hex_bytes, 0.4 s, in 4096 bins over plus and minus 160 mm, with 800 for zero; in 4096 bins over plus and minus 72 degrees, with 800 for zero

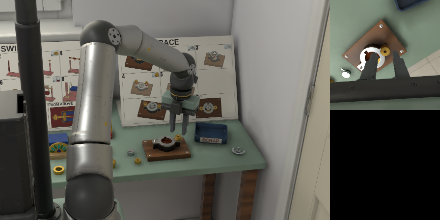R 80 913 1495, -1 100 0, 93 1 -38, 28. Camera 995, 2 49 87, 100 -4 0

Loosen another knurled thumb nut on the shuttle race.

81780F82B800802997BE5
